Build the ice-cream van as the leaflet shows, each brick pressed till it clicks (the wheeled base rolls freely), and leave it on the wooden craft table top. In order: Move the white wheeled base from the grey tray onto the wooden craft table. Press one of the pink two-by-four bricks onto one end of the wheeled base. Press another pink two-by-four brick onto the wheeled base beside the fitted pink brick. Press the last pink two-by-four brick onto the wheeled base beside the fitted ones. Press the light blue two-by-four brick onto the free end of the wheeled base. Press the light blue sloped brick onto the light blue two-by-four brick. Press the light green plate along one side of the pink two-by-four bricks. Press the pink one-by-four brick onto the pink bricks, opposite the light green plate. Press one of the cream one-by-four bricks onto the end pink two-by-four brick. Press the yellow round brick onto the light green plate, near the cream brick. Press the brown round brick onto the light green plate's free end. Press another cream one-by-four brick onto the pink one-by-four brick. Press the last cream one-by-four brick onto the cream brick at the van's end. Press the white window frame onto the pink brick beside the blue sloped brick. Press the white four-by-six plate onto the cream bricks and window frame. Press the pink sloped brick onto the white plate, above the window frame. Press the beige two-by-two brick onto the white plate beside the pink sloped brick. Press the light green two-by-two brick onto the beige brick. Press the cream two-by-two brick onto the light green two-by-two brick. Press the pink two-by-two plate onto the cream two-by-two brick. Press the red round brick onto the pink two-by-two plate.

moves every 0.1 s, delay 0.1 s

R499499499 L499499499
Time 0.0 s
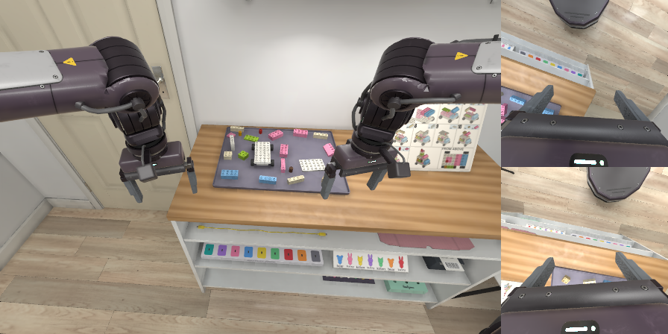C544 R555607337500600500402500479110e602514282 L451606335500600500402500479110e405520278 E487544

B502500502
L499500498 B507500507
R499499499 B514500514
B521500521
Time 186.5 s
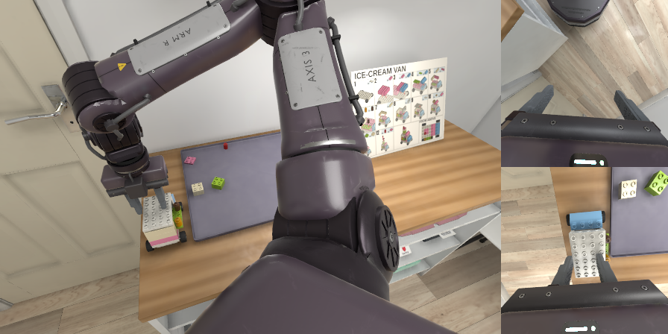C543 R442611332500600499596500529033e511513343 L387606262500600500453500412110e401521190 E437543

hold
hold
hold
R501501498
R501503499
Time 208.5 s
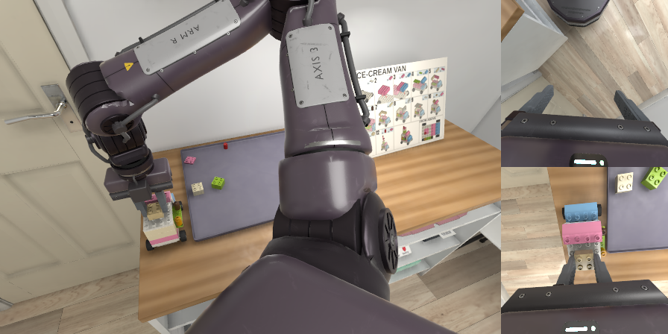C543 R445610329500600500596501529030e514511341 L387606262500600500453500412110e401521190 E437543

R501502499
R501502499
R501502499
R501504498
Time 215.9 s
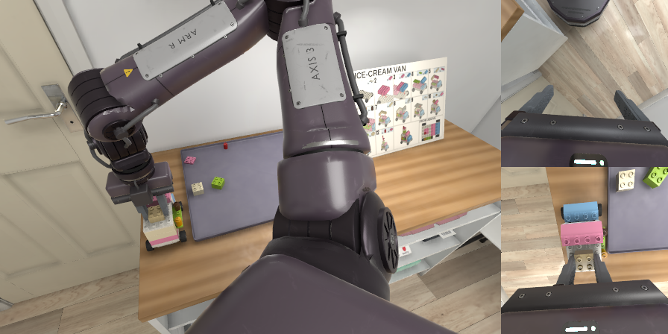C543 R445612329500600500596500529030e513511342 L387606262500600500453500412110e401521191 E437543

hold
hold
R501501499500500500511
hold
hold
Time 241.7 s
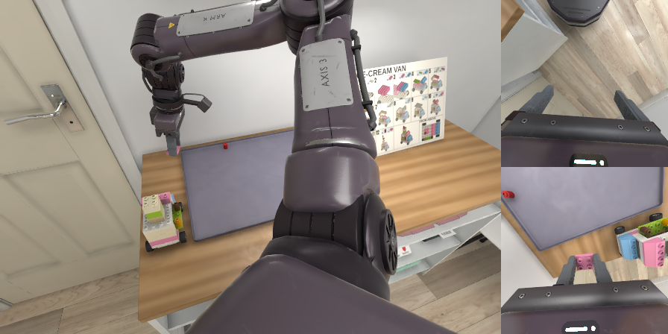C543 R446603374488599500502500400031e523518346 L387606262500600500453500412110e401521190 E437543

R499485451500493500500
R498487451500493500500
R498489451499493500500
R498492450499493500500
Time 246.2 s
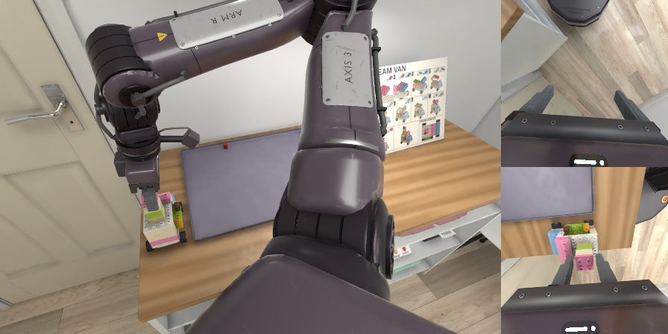C543 R446599329488599496529500404041e528514343 L387606262500600500453500412110e401521190 E437543

R501481501500501500487e501497498
R506481516500505500500e508500499
R512486533500510500500e513497496
R515493544500513500500e514494494
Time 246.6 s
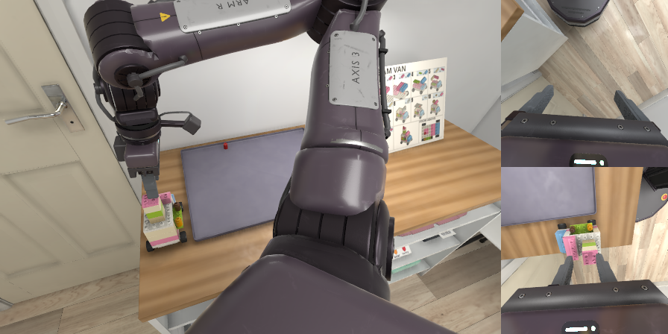C543 R448592335488599497524500403039e530513343 L387606262500600500453500412110e401521191 E437543

R517499549501514500500e511496495
R517503550501514500500e508502499
R516505549501514500500e504505502
R517507549501514499500e499499499
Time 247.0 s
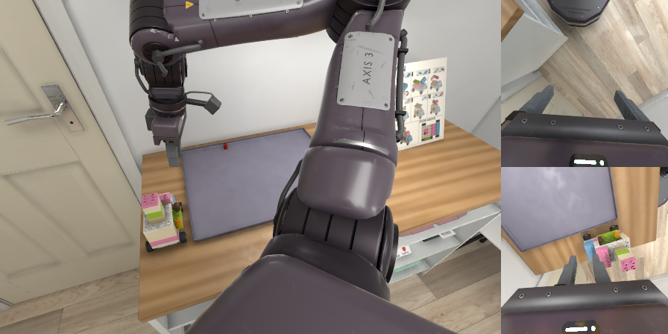C543 R455593356487599499503499400028e537513341 L387606262500600500453500412110e401521190 E437543

R517508549501514500500e496498499
R516509548501514500500
R517511548500514500500
R517514548500514500500
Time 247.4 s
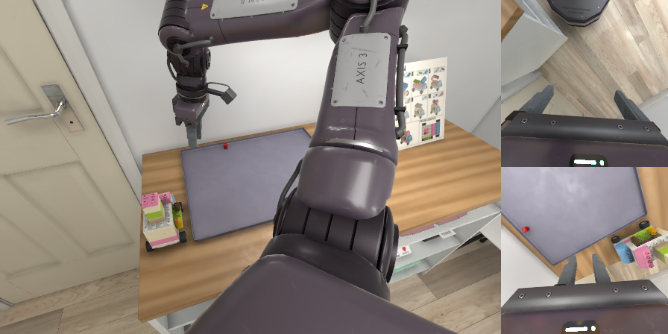C543 R463597378488599502481499402028e537514341 L387606262500600500453500412110e401521190 E437543

R516516547501514500500
R515518545501514500500
R515519544501514500500
R515523543501515500500
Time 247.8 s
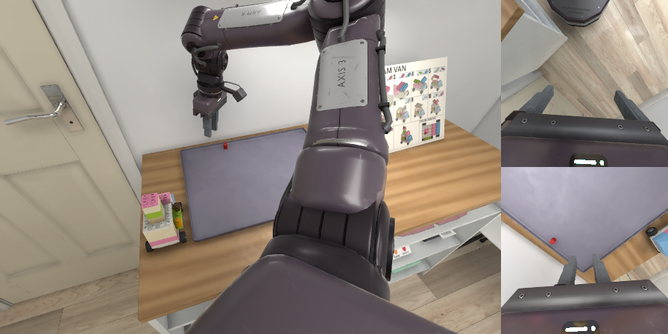C543 R470605400489599504460499408028e533518345 L387606262500600500453500412110e401521190 E437543

R514528540501515500500
R511533533501514500500
R508534525501513500500
R506529515501512500500
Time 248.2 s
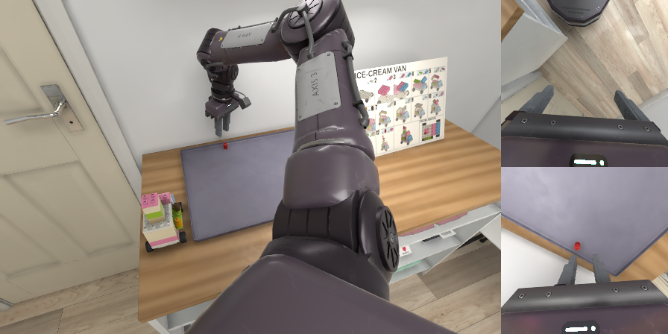C543 R476618417491599507441500419028e525526350 L387606262500600500453500412110e401521190 E437543

R503522505501510500500
R500511499500506501500
R500502498
hold
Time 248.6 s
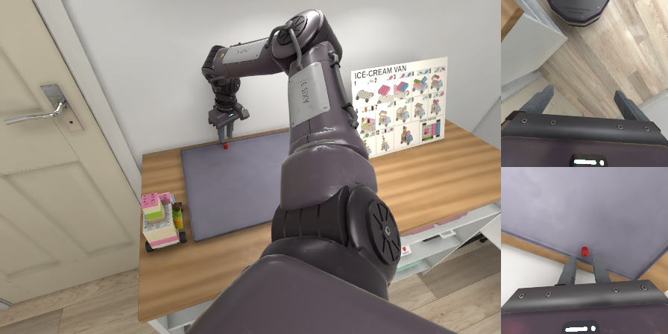C543 R477626420491599508431500427028e523532352 L387606262500600500453500412110e401521190 E437543

hold
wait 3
R501498497
hold
hold
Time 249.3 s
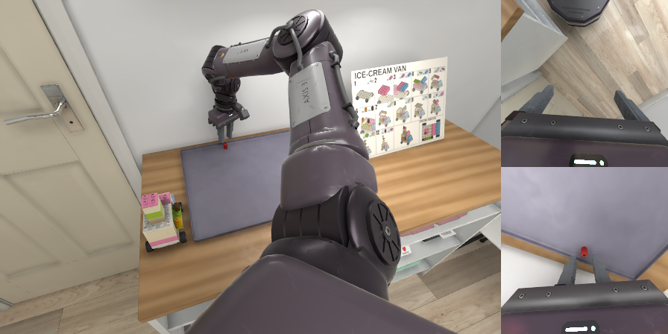C543 R477626419491599508432499427028e523532352 L387606262500600500453500412110e401521190 E437543

hold
R500503500498500497500
R499509500496500495500
R498515499
R500517499
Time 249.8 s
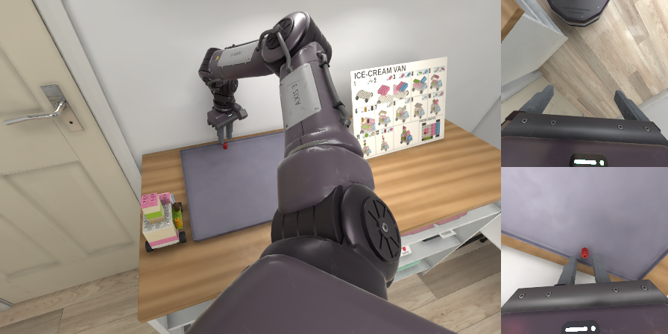C543 R476628420495600505432500427028e517533353 L387606262500600500453500412110e401521190 E437543

R502512498
R502506498
R501502498
hold
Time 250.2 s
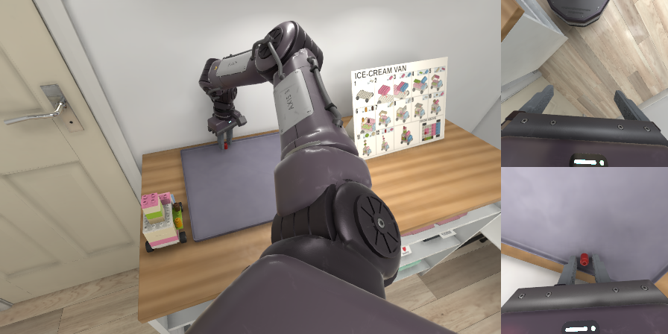C543 R476634420495600504432500427028e516536353 L387606262500600500453500412110e401521190 E437543

R500499499
R500499499500500500472
hold
hold
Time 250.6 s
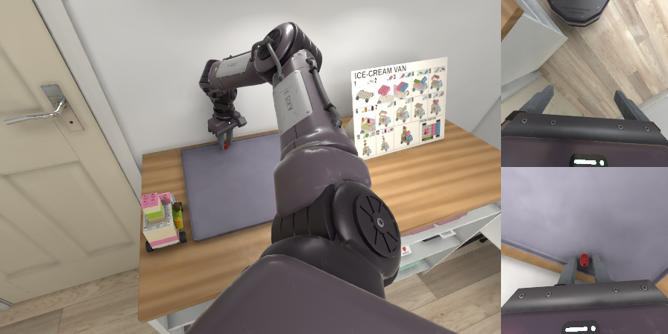C543 R476635420495600504432500427028e515536353 L387606262500600500453500412110e401521190 E437543

R501498498
hold
hold
R501497498
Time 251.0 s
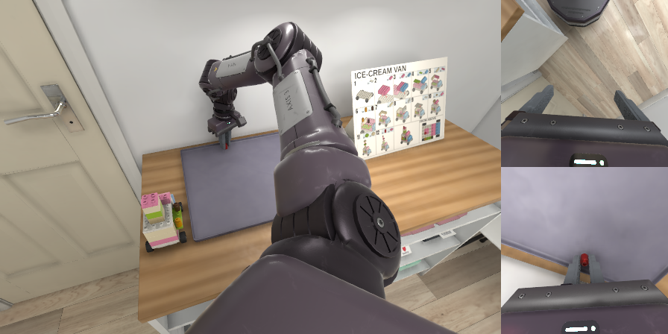C543 R476635420495600504432500427014e515536353 L387606262500600500453500412110e401521190 E437543

R501488498500497500500
R500477495500493500500
R497465488500490500500
R494458479500488500500
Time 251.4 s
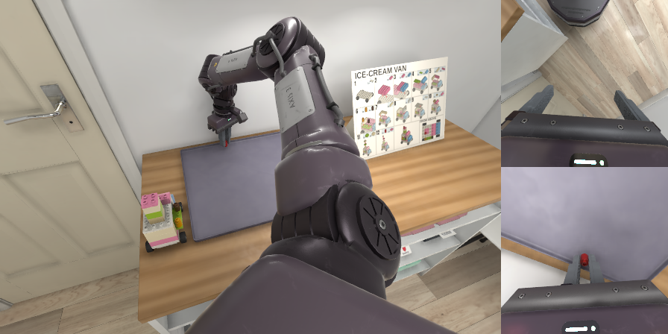C543 R476630419495600504435500424014e517533352 L387606262500600500453500412110e401521189 E437543

R491457470500487500500
R490461462500487499500
R488467457500487499500
R486471454500487500500
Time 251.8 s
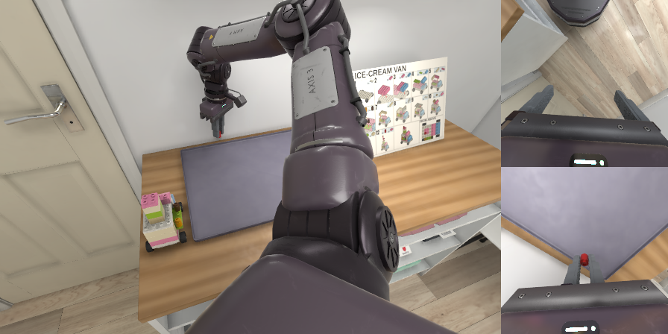C543 R472612408494600503451500413014e524522348 L387606262500600500453500412110e401521190 E437543

R486475452499487500500e509481488
R485478450499487500500e506483489
R485480449500487500500
R484482449500486500500
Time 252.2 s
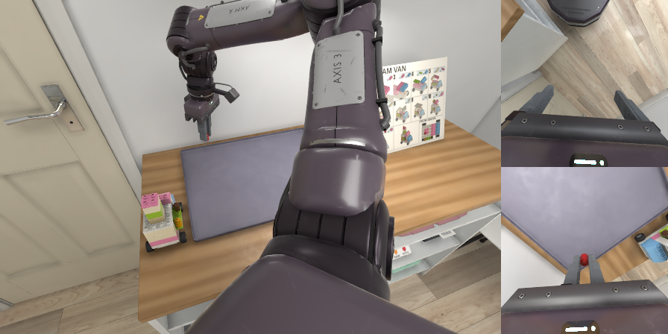C543 R465601387494600502470500405014e530514343 L387606262500600500453500412110e401521190 E437543

R484485448499487500500
R484487448499487500500
R484489447499487500500
R484490447499487500500
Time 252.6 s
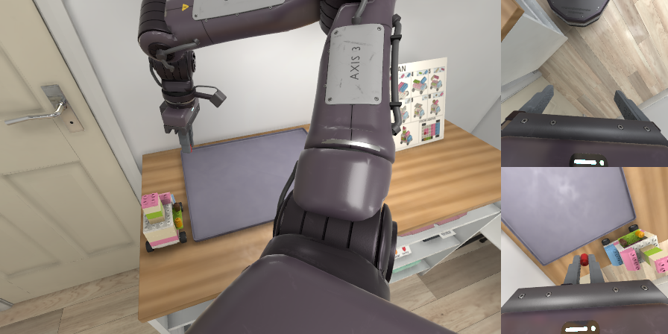C543 R458595365494600501491501400014e532510339 L387606262500600500453500412110e401521190 E437543

R484491447500486500500
R484493447500487500500
R484496449499487500500
R486500454499487500500e482496498
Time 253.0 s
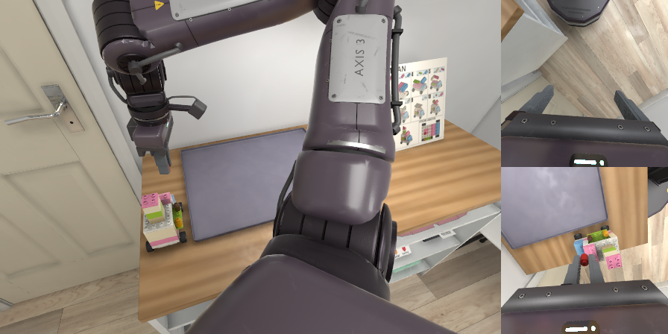C543 R450591342494600500511501401014e529505336 L387606262500600500453500412110e401521190 E437543

R490503465499489500500e484502503
R493504477499491501500e487503503
R497503489e492502502
R500501496500499500500e495501501
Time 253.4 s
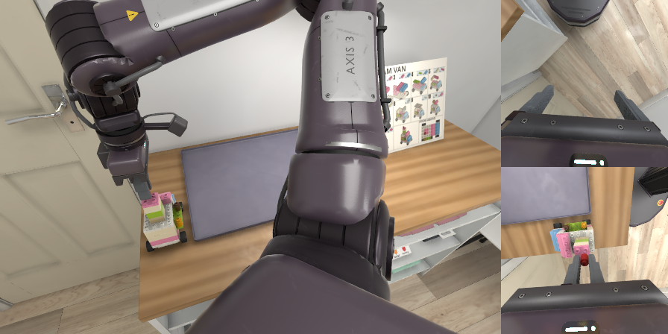C543 R445592327494600498528500404014e523505336 L387606262500600500453500412110e401521191 E437543

R501499499500500500500
hold
hold
R500499499
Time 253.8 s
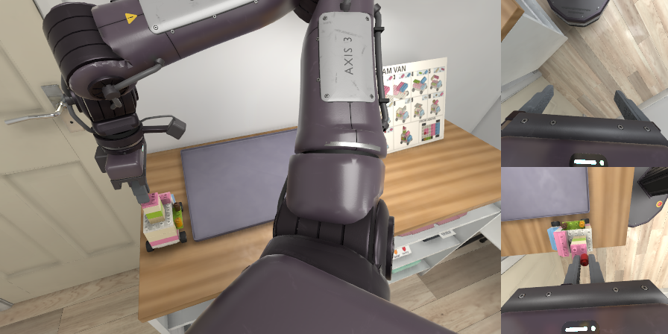C543 R445592326494600498529500404014e523505337 L387606262500600500453500412110e401521190 E437543

hold
R500500500
hold
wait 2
R506500501499500503500
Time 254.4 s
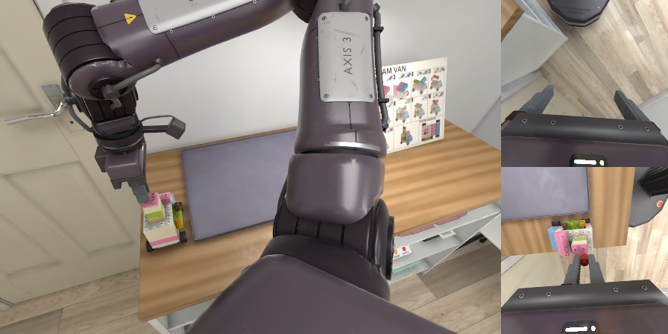C543 R445593326494600498529500404014e523505337 L387606262500600500453500412110e401521190 E437543

R510501503499500506500
R508501502499500505500
R503502500
R499502498
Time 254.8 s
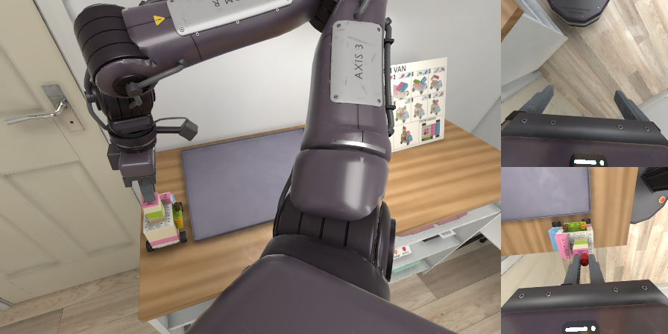C543 R447593327488599497529500404014e529509339 L387606262500600500453500412110e401521190 E437543

R499502498
R500502498
R502502499
R502502499
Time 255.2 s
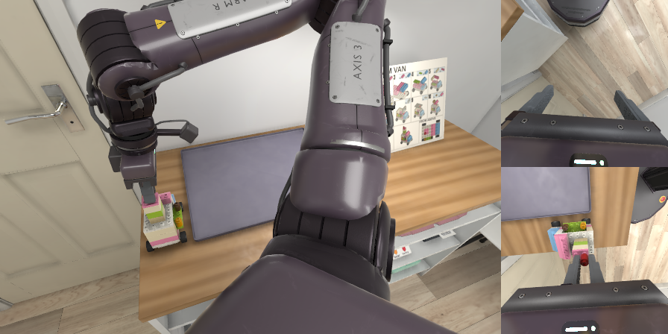C543 R447595327488599497529500404014e529509340 L387606262500600500453500412110e402521191 E437543

R501502499
R501504498
R501507499
hold
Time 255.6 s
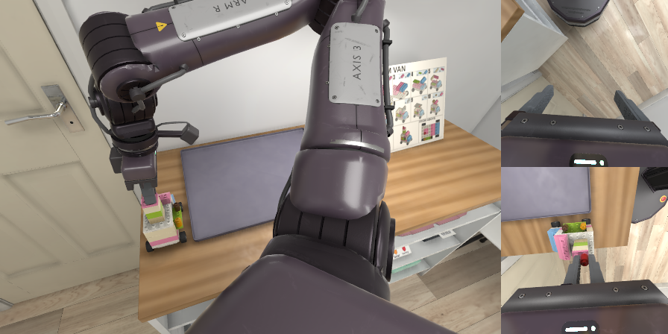C543 R447595327488599497529500404014e529510340 L387606262500600500453500412110e401521191 E437543

hold
R501506499
R501505499
hold
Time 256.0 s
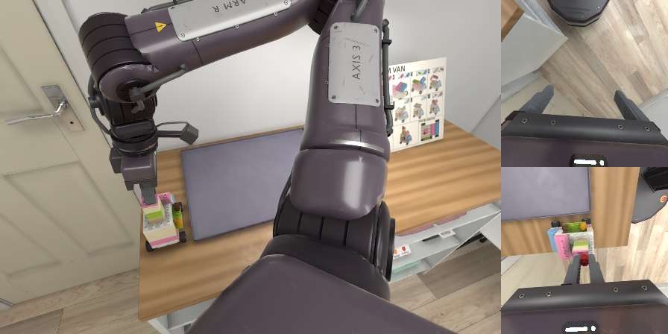C543 R447595327488599497529501404014e528509340 L387606262500600500453500412110e401521191 E437543

hold
hold
R501501499
R501498499
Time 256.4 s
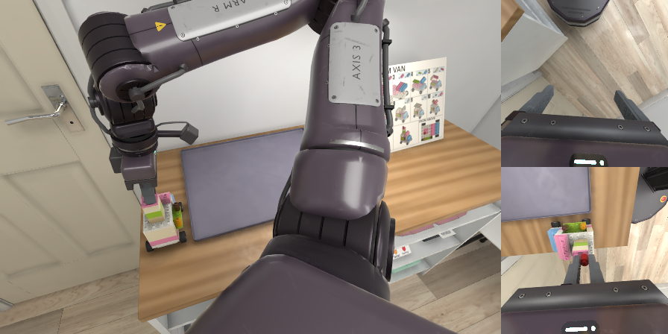C543 R447595327488599497529501404014e528509340 L387606262500600500453500412110e401521191 E437543

R500496499
R501495498
hold
hold
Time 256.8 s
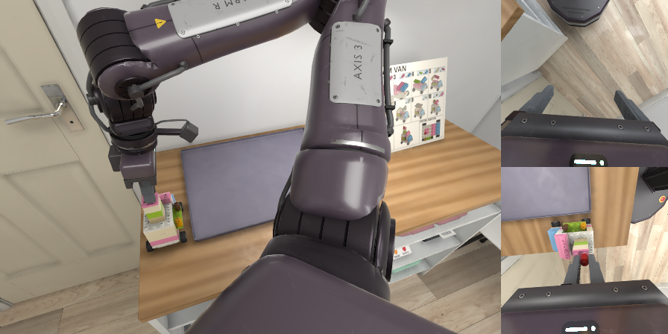C543 R447594327488599497529500404014e529509339 L387606262500600500453500412110e401521190 E437543

R500499499
hold
hold
R501500499
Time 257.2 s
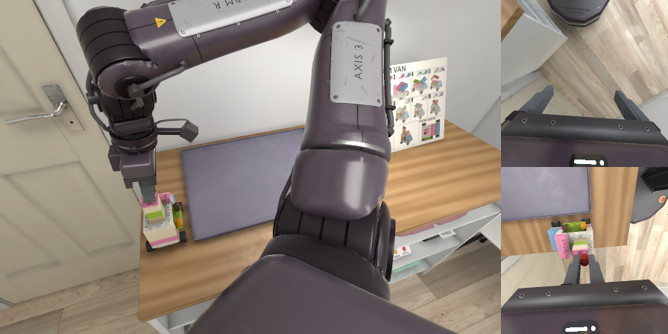C543 R447594327488599497529500404014e529509339 L387606262500600500453500412110e401521190 E437543

R501502499
R501502499
R501502499
R500502499
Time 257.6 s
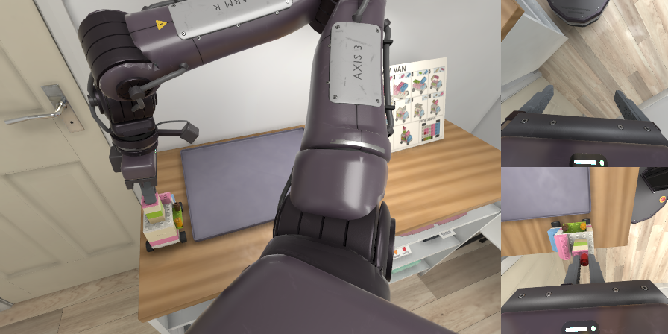C543 R447595327488599497529500404014e529509340 L387606262500600500453500412110e401521190 E437543

R500502499
R501505498
R501507498
R501508498
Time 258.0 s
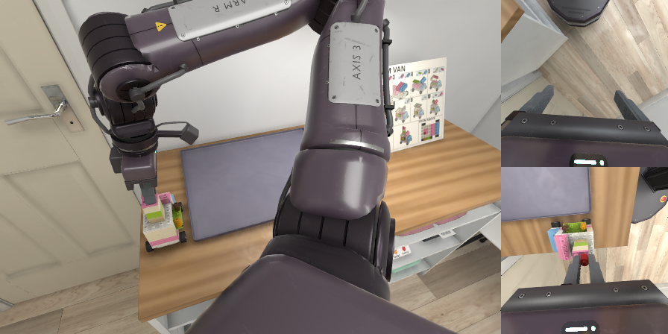C543 R447595327488599497529501404014e528509340 L387606262500600500453500412110e401521191 E437543

hold
R500507500
R500505500
hold
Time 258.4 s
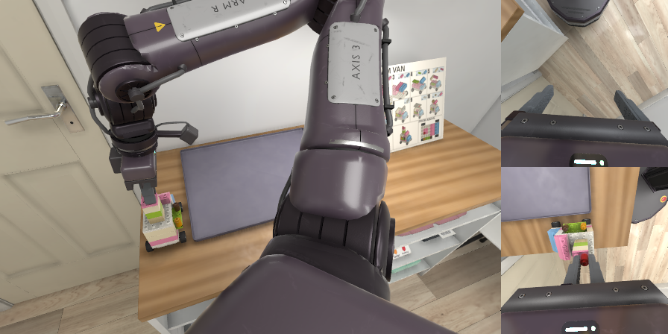C543 R446595328488599497529501404014e528509340 L387606262500600500453500412110e401521191 E437543

hold
hold
R501501499
R500498499
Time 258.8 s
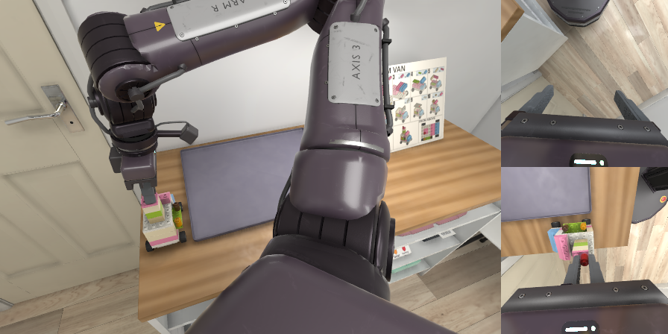C543 R447595328488599497529500404014e528509340 L387606262500600500453500412110e401521191 E437543

R500496499
hold
R501497498
hold
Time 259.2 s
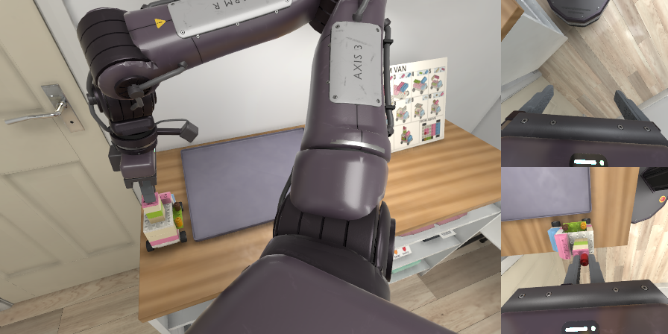C543 R447594327488599497529500404014e529509339 L387606262500600500453500412110e401521190 E437543

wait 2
R501500499
R502501499
R502501499
R501502499
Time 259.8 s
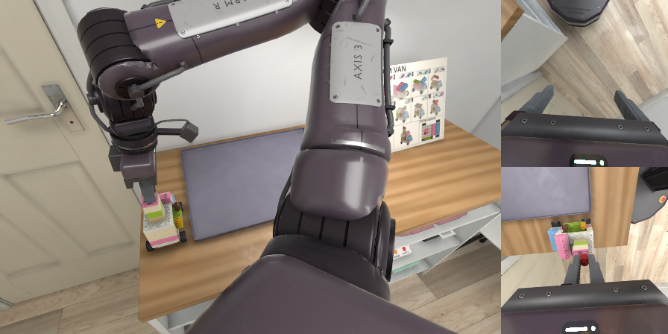C543 R447594327488599497529500404014e529509340 L387606262500600500453500412110e401521190 E437543

R500502498
R501502498
R501504498
R501507499
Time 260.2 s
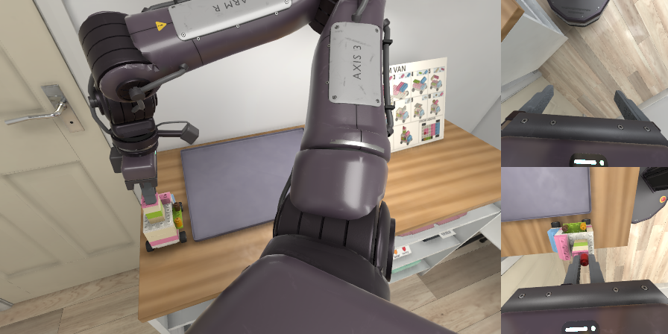C543 R447595327488599497529500404014e529509340 L387606262500600500453500412110e401521191 E437543

hold
hold
R501506499
R501505499
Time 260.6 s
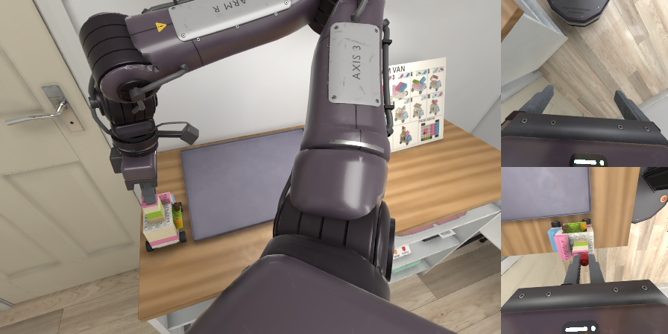C543 R447595328488599497529501404014e528509340 L387606262500600500453500412110e401521191 E437543

hold
hold
hold
R501501499
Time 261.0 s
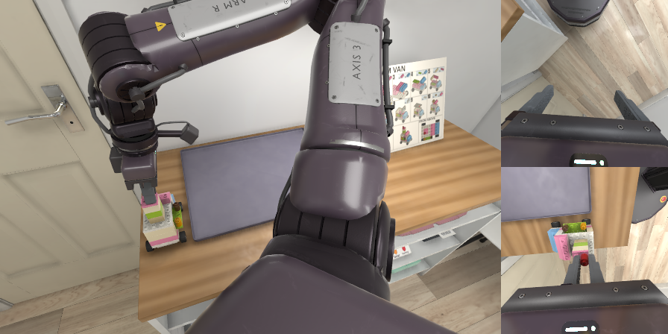C543 R447595328488599497529501404014e528509340 L387606262500600500453500412110e401521191 E437543

R501498499
R500496499
R501495499
hold
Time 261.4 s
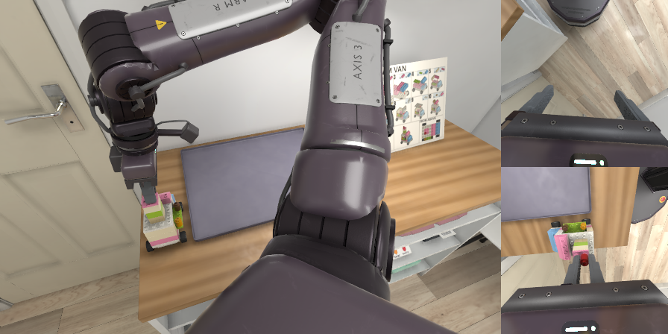C543 R447594327488599496529500404014e529509339 L387606262500600500453500412110e401521190 E437543

hold
hold
hold
R500500498
R500501498
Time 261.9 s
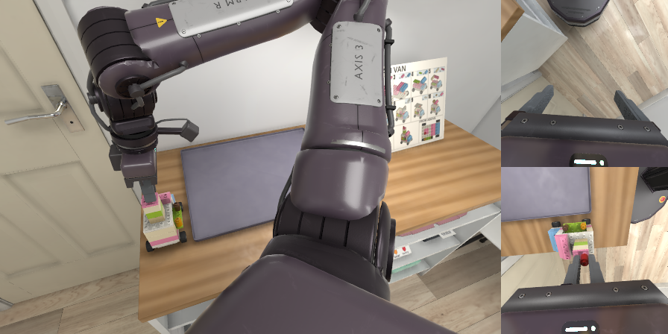C543 R447594327488599497529500404014e529509339 L387606262500600500453500412110e401521190 E437543

R501502498
R501502498
R501502499
R501502499
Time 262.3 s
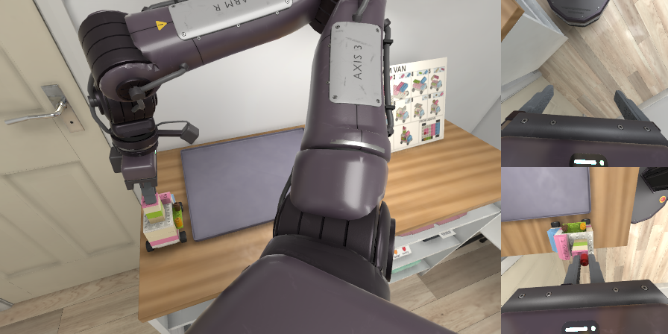C543 R447595327488599497529500404014e529509340 L387606262500600500453500412110e401521190 E437543

R501505499
R501507498
R501508499
hold
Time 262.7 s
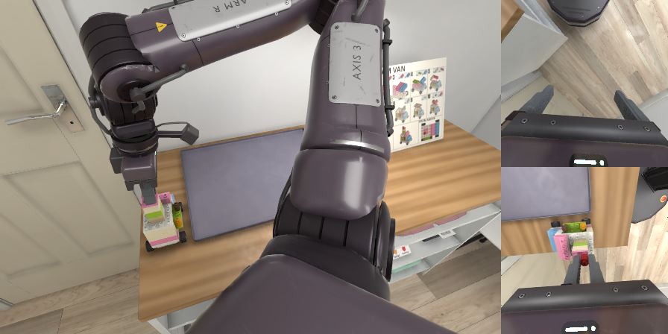C543 R447595327488599497529501404014e528509340 L387606262500600500453500412110e401521191 E437543

R501507500
R501505499
hold
hold
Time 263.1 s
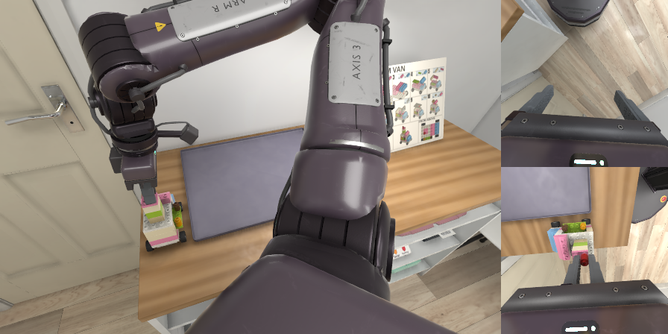C543 R447595327488599497529501404014e528509340 L387606262500600500453500412110e401521191 E437543

hold
hold
hold
R501501499
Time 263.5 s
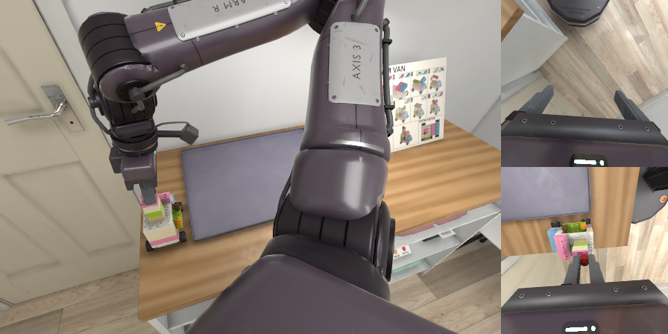C543 R447595327488599497529501404014e528509340 L387606262500600500453500412110e401521191 E437543

R500498499
R500496499
R501496498
R501497498
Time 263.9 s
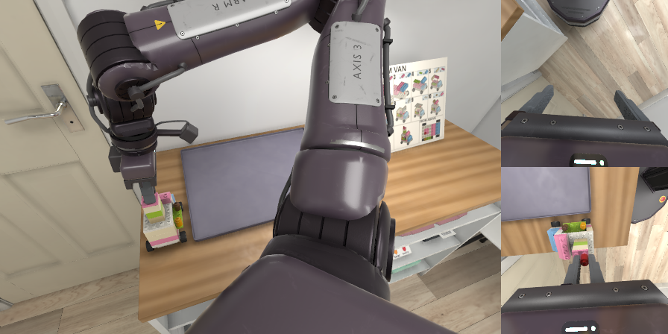C543 R447594327488599496529500404014e529509339 L387606262500600500453500412110e401521190 E437543

hold
hold
hold
R501500499
R502501499
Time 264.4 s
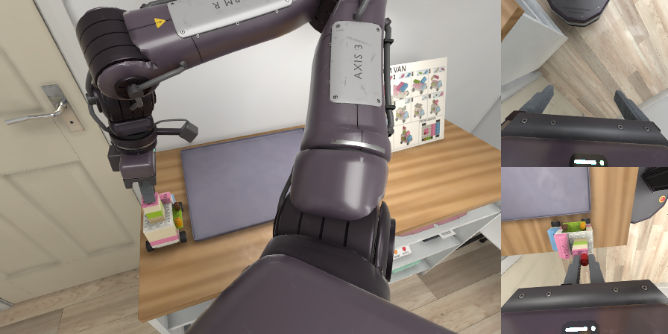C543 R447594327488599497529500404014e529509339 L387606262500600500453500412110e401521190 E437543

R502502499
R501502499
R500502499
R500502499
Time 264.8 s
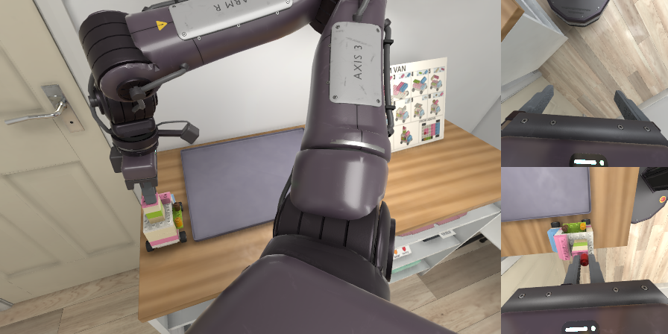C543 R447595327488599497529500404014e529509340 L387606262500600500453500412110e401521190 E437543

R501505499
R501507499
R501508498
hold
